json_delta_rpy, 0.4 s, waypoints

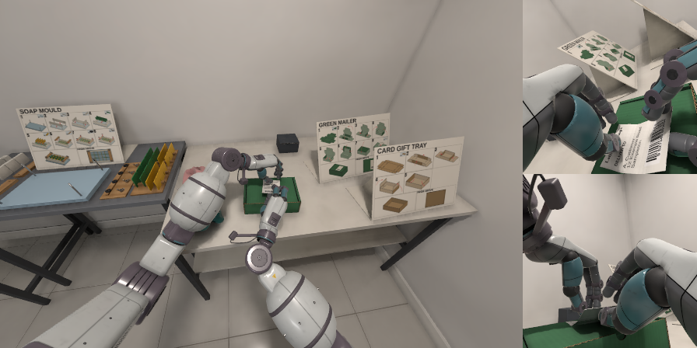R 681 -7 892, 95 3 -32, 29 -54 79, 18, tips 21 39 153, 29 77 154, 6 77 155. L 783 -11 881, 21 -32 -92, -52 77 -38, 19, tips 21 -39 153, 29 -77 155, 5 -78 154. Base. Head 4 42. Camera 215 6 1409, 74 5 -67, 7 -100 0

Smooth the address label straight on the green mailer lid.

{"right": {"position": {"x": -38.2, "y": -15.0, "z": 5.3}, "rotation": {"roll": -2.5, "pitch": 1.1, "yaw": 2.0}, "thumb": {"thumb_x": 0.0, "thumb_y": -0.7, "thumb_z": 0.2}, "index": {"index_x": 0.1, "index_y": 0.1, "index_z": 0.3}, "middle": {"middle_x": 0.0, "middle_y": -0.1, "middle_z": 0.0}}, "left": {"position": {"x": 0.6, "y": -0.2, "z": -6.4}, "rotation": {"roll": 0.0, "pitch": -0.1, "yaw": 0.0}, "grip": 0.23, "thumb": {"thumb_x": -1.5, "thumb_y": 7.9, "thumb_z": 1.3}, "index": {"index_x": 0.0, "index_y": -0.2, "index_z": 0.0}, "middle": {"middle_x": 0.0, "middle_y": -0.7, "middle_z": 0.0}}, "base": {"forward": -0.1, "left": 0.0, "turn_left": 0.0}}
